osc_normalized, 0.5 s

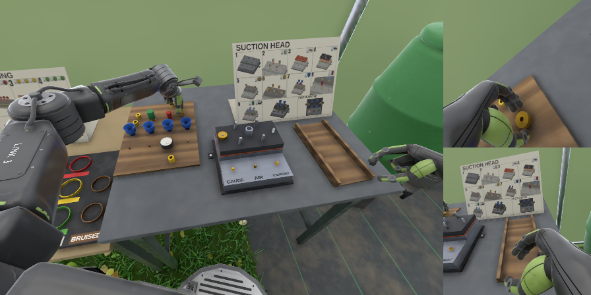R 445 -351 104, -4 72 -70, 100 8 2, 37, tips 15 21 124, 23 73 125, 7 73 125, -10 40 66, -21 39 59. L 678 299 37, -1 1 -100, -94 -34 0, 38, tips 14 -20 124, 24 -74 125, 6 -73 125, -10 -40 66, -21 -39 59. Base. Head 10 49. Camera 99 13 508, 65 12 -75, 18 -98 0

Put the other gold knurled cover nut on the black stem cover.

[0.000, 0.000, 0.000, 0.000, 0.000, 0.000, 0.23, 0.000, 0.000, 0.000, 0.000, 0.000, 0.000, 0.000, 0.000, 0.000, 0.000, 0.000, 0.000, 0.000, 0.000, 0.000, -0.001, -0.001, -0.055, 0.000, 0.000, 0.000, 0.25, 0.002, -0.021, -0.005, 0.000, 0.017, -0.004, 0.000, 0.016, 0.000, 0.000, 0.000, 0.000, 0.000, 0.000, 0.000, 0.000, 0.000, 0.000, 0.000, 0.000]
